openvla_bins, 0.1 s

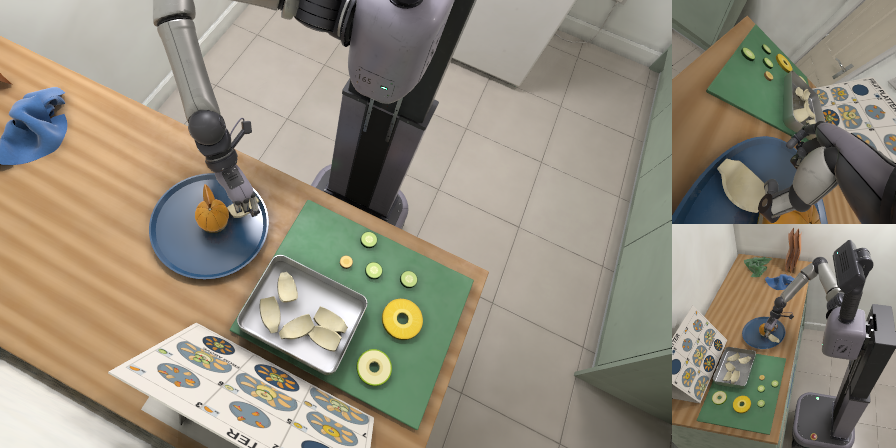R -204 -47 1044, -10 43 90, 57 76 -31, 31, tips 12 9 91, 13 69 92, 5 36 62, -8 34 55. Base. Camera 1016, 10 -42 -90

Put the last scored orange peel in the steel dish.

127 129 134 128 128 128 98 128 128 128 128 128 128 128 128 128 128 128 128 128 128 128
